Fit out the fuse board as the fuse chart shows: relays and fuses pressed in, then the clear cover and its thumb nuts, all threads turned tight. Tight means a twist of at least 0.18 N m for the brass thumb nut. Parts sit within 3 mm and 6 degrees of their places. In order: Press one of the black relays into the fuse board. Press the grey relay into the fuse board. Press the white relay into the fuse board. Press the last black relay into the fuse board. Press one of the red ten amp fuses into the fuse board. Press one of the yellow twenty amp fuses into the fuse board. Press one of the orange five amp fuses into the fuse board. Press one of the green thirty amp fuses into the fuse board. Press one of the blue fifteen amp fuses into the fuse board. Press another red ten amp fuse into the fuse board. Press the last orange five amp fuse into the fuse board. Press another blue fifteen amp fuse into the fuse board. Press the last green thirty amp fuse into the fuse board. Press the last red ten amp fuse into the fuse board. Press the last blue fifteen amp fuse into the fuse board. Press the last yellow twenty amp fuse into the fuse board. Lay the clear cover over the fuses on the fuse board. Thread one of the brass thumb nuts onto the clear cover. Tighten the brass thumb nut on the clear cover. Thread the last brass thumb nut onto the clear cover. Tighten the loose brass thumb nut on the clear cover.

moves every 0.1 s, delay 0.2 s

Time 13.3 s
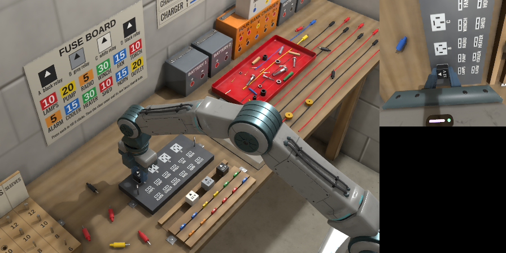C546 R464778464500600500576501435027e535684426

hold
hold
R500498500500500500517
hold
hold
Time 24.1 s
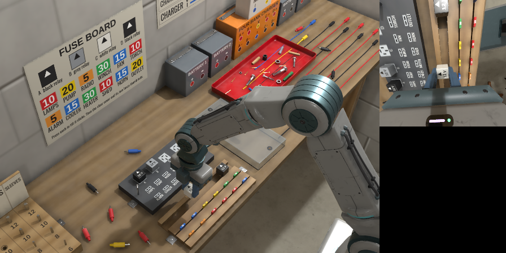C546 R500773449500600500576501435027e558657416

R474499551
R474500550
R478501542
R484501530
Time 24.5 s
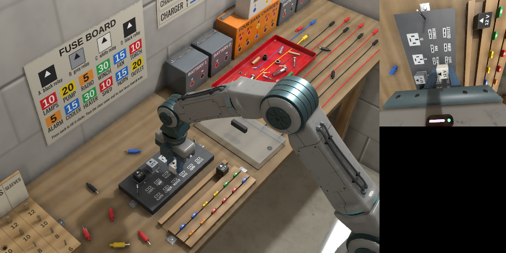C546 R488772471500600500576500435027e550668428

R491503516
R497504506
R500503501
hold
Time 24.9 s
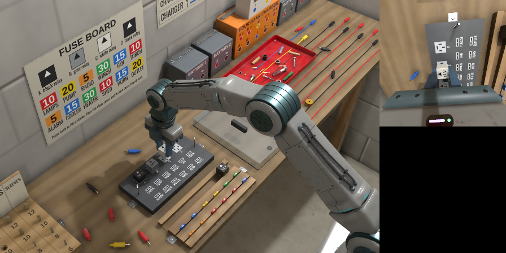C546 R481773484500600500576500435027e545679435

hold
hold
R500501499
R500503499
R500508499
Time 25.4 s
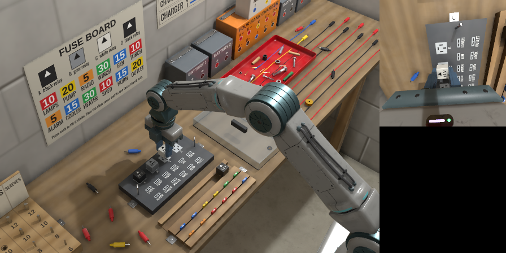C546 R481774484500600500576500435027e545679436

R500511499
R500513500e495505499
R500515500
R500514500
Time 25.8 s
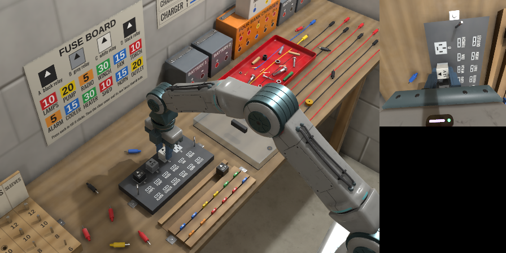C546 R481776484500600500576500435027e544680436

hold
hold
R500504500
R500499500
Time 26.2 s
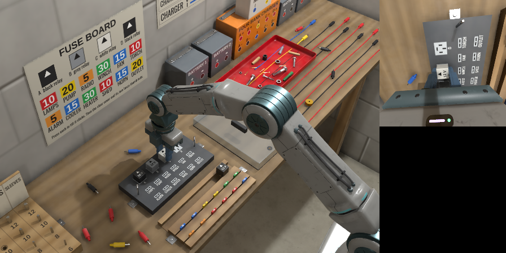C546 R481778484500600500576500435027e543681435

R500498500
R500497500
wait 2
R500497500500500500517
hold
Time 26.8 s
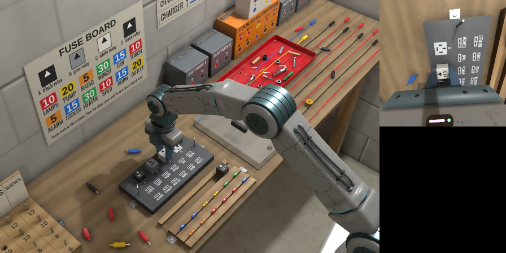C546 R481778484500600500576500435027e543680435

hold
R500501500
R500496500
R501485500
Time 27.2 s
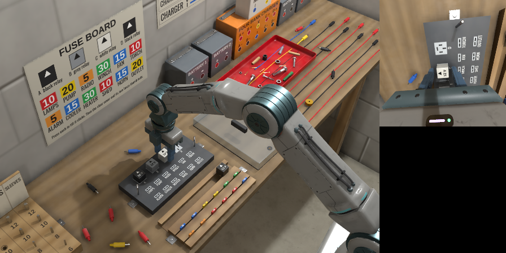C546 R481777484500600500576500435044e543680435

R511480497
R528483492
R541488488
R546493486
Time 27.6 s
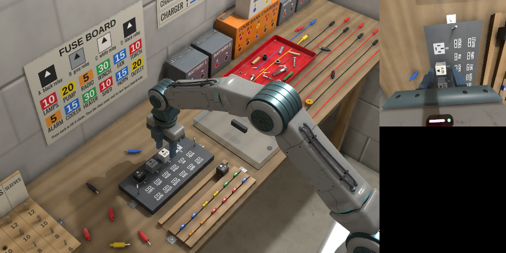C546 R484772483500600500576500435044e546677434

R547497486
R548500486
R548501486
R547502486
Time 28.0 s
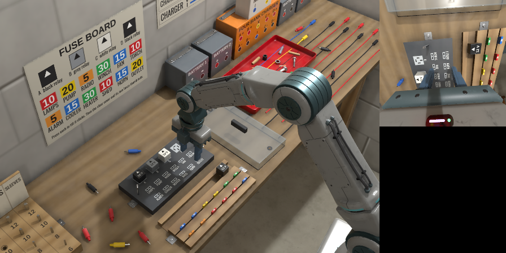C546 R504769478499600500576501435044e557663429

R541504488
R531507492
R518508495
R507506498
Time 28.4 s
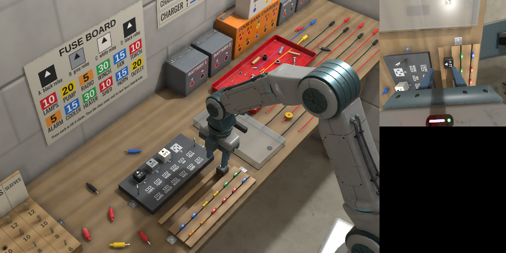C546 R522770473499600500576501435044e568655425

R501503500
hold
hold
hold
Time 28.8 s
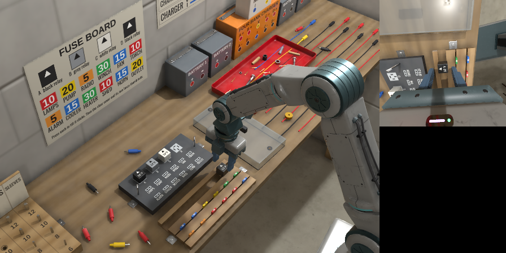C546 R525773472500600500576500435044e570654425

R500509499
R500518499
R500518500
R500511500
R500505500
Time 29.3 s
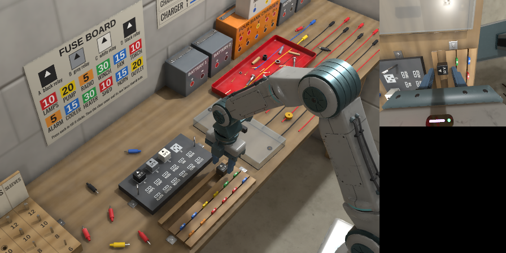C546 R525776472500600500576500435044e568655427

R500502500
hold
hold
R500500500500500500460
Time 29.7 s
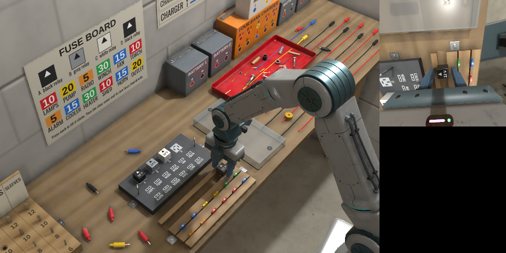C546 R525779472500600500576500435044e567657428

R500500500500500500460
R500500500500500500460
R500500500500500500490
R500498500500500500490
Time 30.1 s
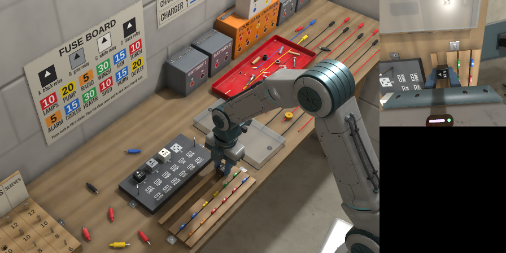C546 R525780472500600500576500435027e567657428

R498488501500500500490
R493480504
R479482514e492504499
R464490524
R455497529
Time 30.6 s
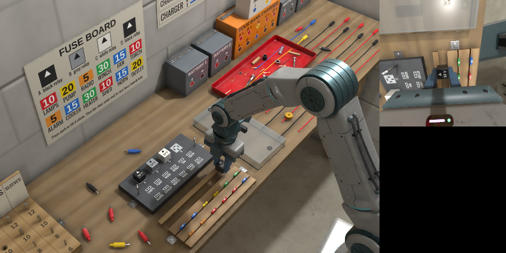C546 R524775473500600500576500435027e568655427

R454499530
R455500530
R456501529
R463501524
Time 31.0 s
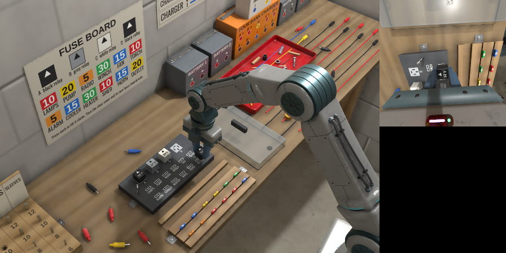C546 R507772484500600499576499435027e558664432

R473501518
R486503509
R495505503
hold
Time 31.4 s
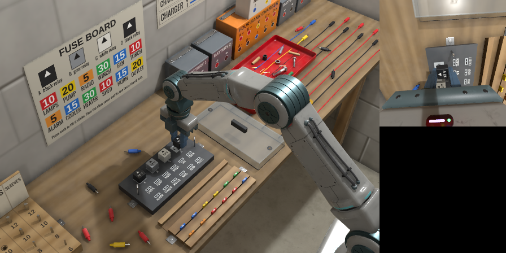C546 R491773494500600500576499435027e549677439

hold
hold
R501501500
R501503500
R501508499
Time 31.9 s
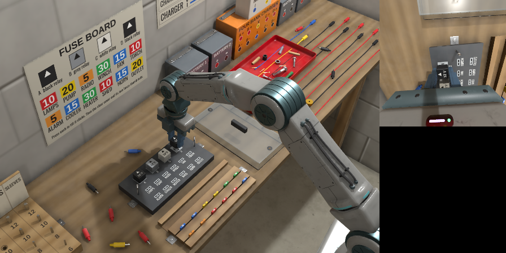C546 R490774494500600500576500435027e549679440

R500512499
R500513500
R500515500
R500514500
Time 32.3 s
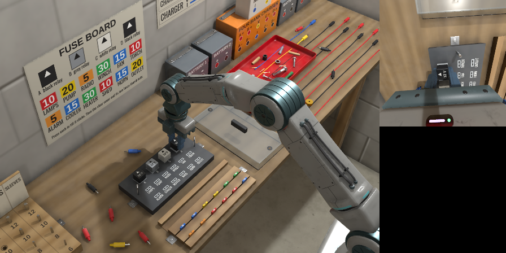C546 R490777494500600500576500435027e548680440

hold
hold
R500504500
R500499500
R500498499
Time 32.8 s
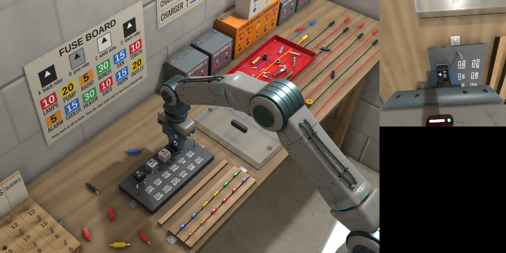C546 R490778494500600500576500435027e548681441

hold
hold
R500498500500500500511
hold
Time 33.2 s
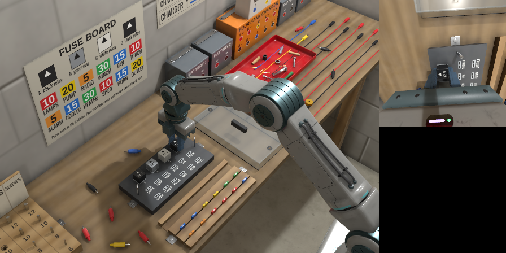C546 R490778494500600500576500435027e548680441

hold
hold
R501494499
R501482498
R506479487
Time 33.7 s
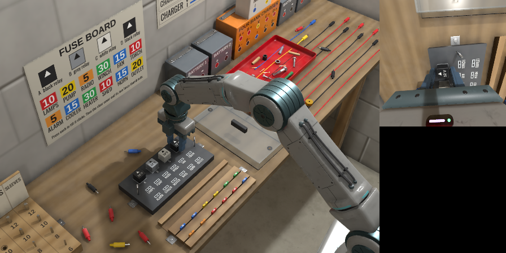C546 R490778494500600500576500435038e548680441

R515487468
R521496454
R523499450e514467469
R524500450
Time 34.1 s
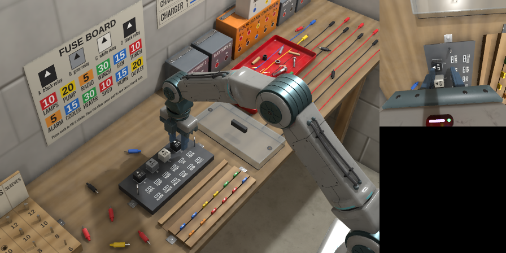C546 R493771488500600500576500435038e552672436

R524500449
R524500449
R523501450
R523502450
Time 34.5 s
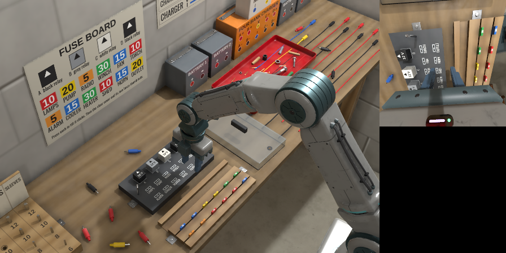C546 R503771467499600500576501435038e559659423

R523503450
R520506456
R515510467
R509510480
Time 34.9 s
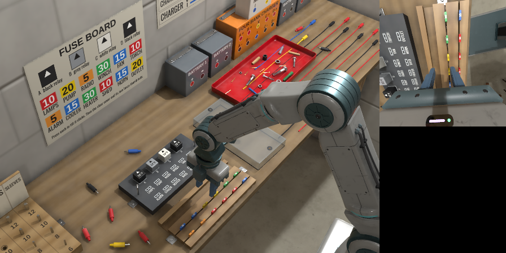C546 R514772445499600500576501435038e566651412

R504507492
R501503499
hold
hold
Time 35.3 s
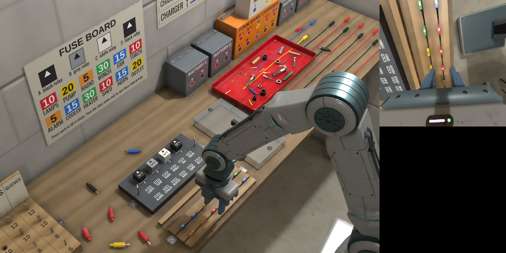C546 R518775436500600500576500435038e568649409

hold
R500501500500500500480
hold
R500501500
R499502500
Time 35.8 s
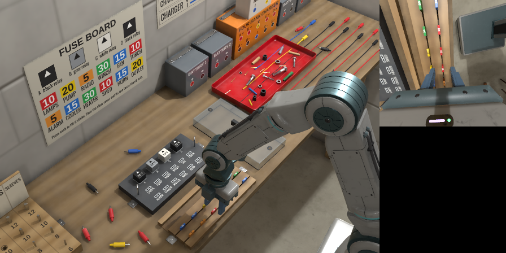C546 R518776436500600500576500435026e567649409

R499507500
R500511500
R501510500
R500507500
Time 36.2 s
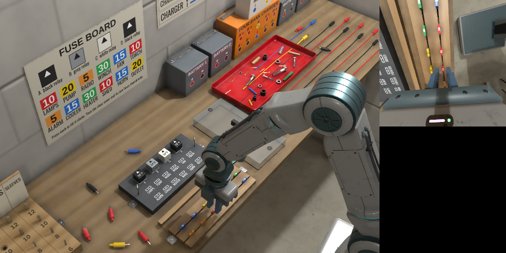C546 R518777436500600500576500435018e566650409

hold
hold
hold
R501500500500500500482
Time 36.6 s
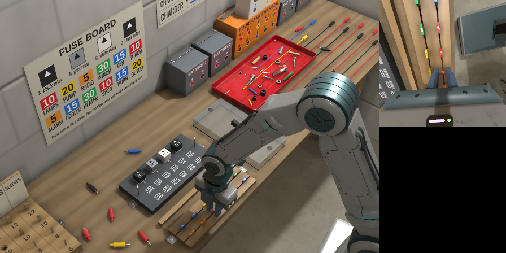C546 R518781436500600500576500435018e564651411

hold
R500500500
hold
R499498500
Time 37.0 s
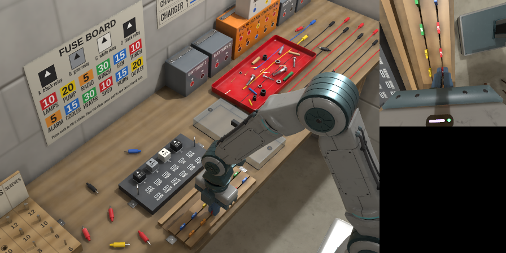C546 R518781436500600500576500435004e564651411

R498489501
R493481503
R478482510
R462488516
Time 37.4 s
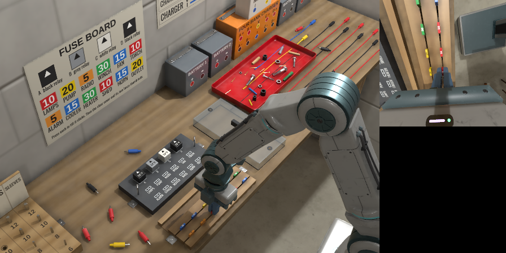C546 R518779436500600500576500435004e565651410

R453495519
R451498520e470521510
R451500520
R451501520
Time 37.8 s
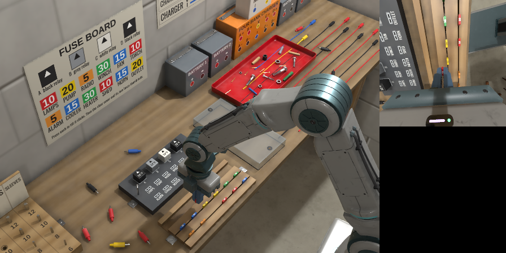C546 R504773442500600500576500435004e560654412

R452501520
R454502519
R462504516
R473506512
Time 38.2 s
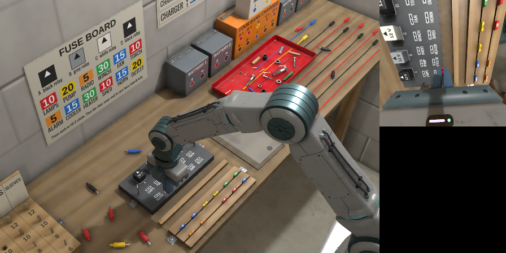C546 R483773450500600500576500435004e547665417

R486506506
R495505502
R500503500
hold
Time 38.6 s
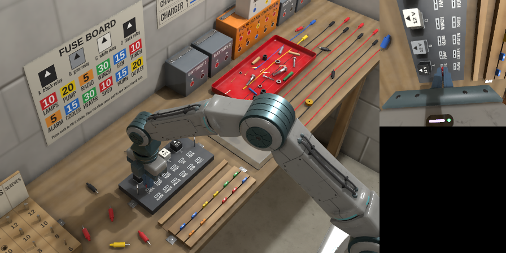C546 R471776455500600500576500435004e540674421

hold
hold
R500501500
R500503500
R500507500
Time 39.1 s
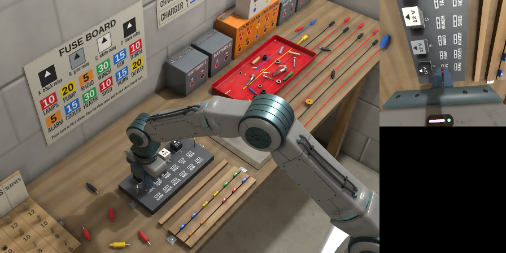C546 R471776455500600500576500435004e539674421

R500510500
R500512501
R500515501
R500515500
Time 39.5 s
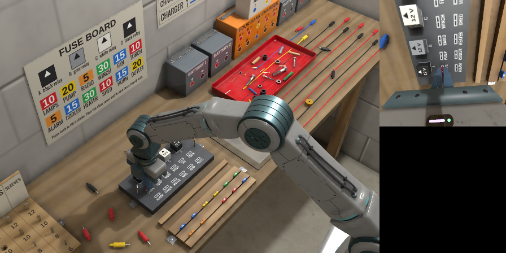C546 R471778455500600500576501435004e539675421

hold
hold
R500505500
R500500500
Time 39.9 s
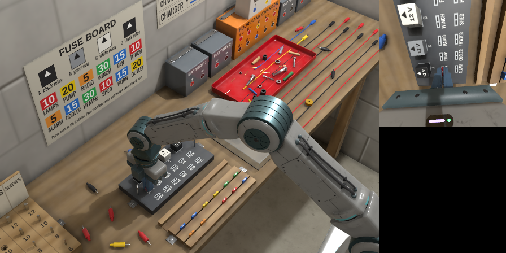C546 R471779455499600501576501435004e538676421

R500499500
hold
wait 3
R500498500
hold
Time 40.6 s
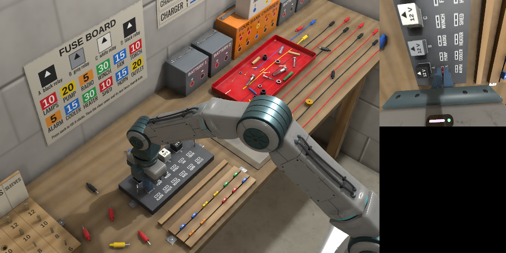C546 R471779455500600500576500435004e539676421

hold
R500498500500500500514
hold
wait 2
R501494500
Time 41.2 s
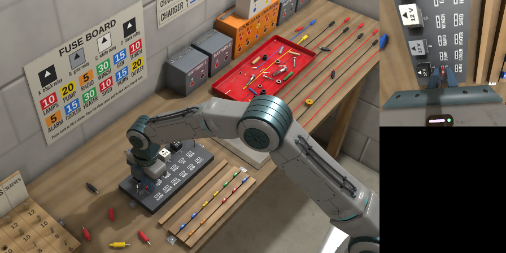C546 R471779455500600500576500435018e539675421

R503482499
R516479495
R536487488
R550495483
R554499481e531468484
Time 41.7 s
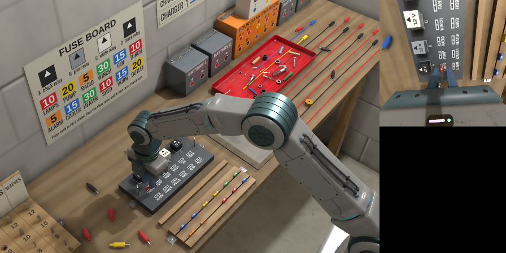C546 R473773454500600500576500435018e542671420

R554501480
R554502480
R548504484
R537507488
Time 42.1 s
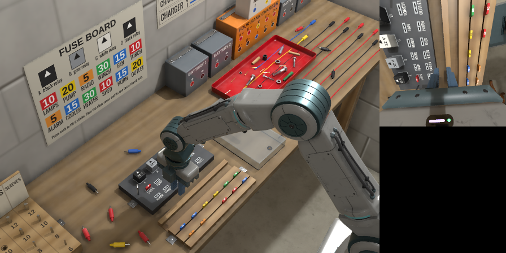C546 R495772446500600500576501435018e555657414

R522509492
R510507496
hold
R500501500
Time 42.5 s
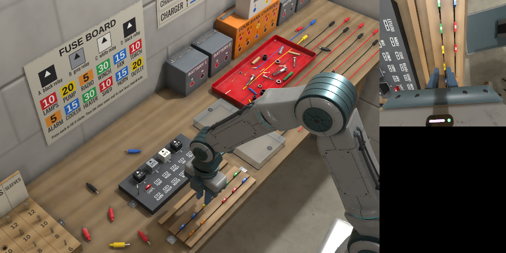C546 R511775441500600500576500435018e564652411

hold
hold
hold
R500506501
R500512501
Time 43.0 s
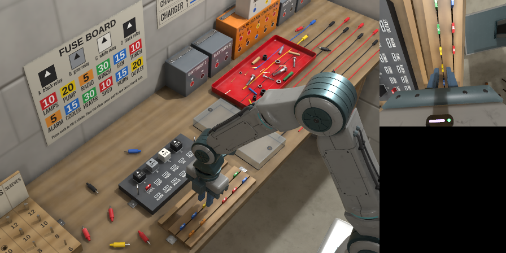C546 R512776441500600500576500435018e564652411

R500513500
R500509500
R500504500
hold
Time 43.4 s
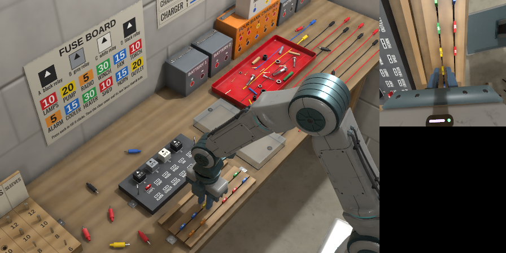C546 R512780441500600500576500435018e561653413

hold
hold
R500500500500500500482
hold
hold
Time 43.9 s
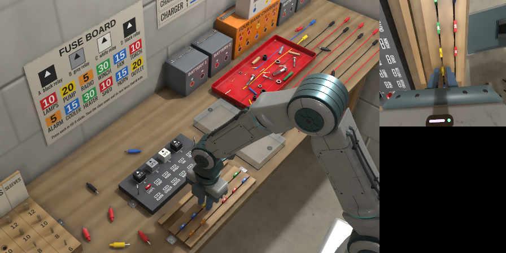C546 R512780441500600500576500435018e561654413

hold
R499494501
R496484502
R486482508
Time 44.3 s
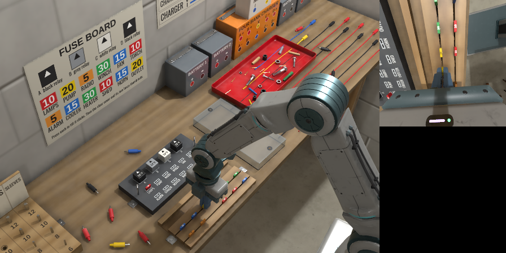C546 R512780441500600500576500435004e561654413

R470488518
R458496526
R454499528
R455500527
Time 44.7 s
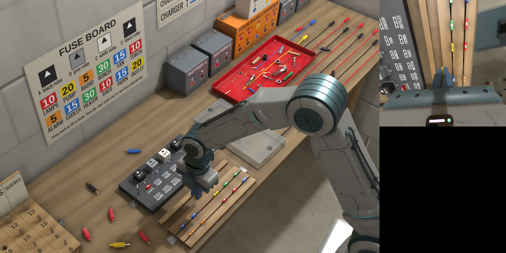C546 R503774446500600500576500435004e560654414

R455500527
R460501525
R469501519e480523509
R481502512e487515504
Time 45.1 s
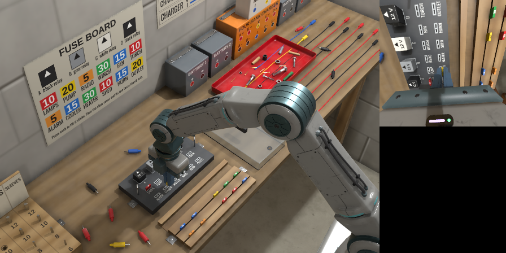C546 R486774456501600500576499435004e549665421

R491504505
R498504501
hold
hold
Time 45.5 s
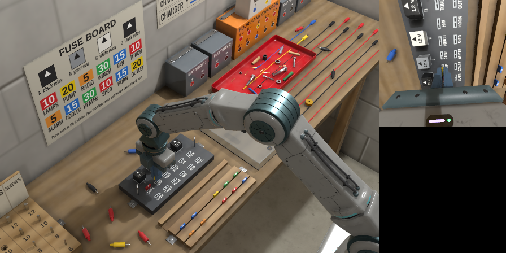C546 R476776462500600500576500435004e542673423

R500500500
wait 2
R501501500
R501503500
R500507500
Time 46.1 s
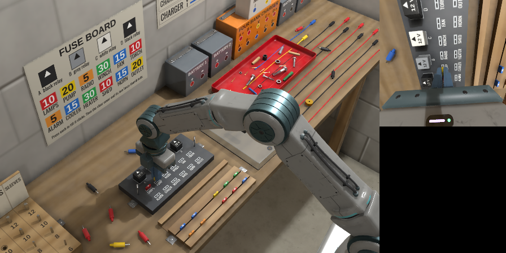C546 R476776462500600500576500435004e542673424

R500510500
R500512500
R500514500
R500514500
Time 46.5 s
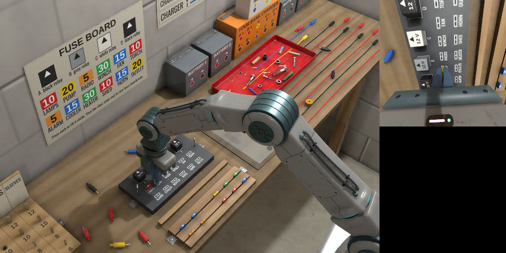C546 R477778462500600500576500435004e542674424

hold
hold
R500504500
R500499500
R500498500
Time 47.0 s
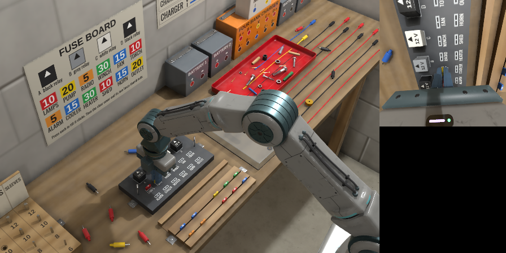C546 R477779462500600500576501435004e541674424

hold
hold
R500498500500500500514
hold
hold
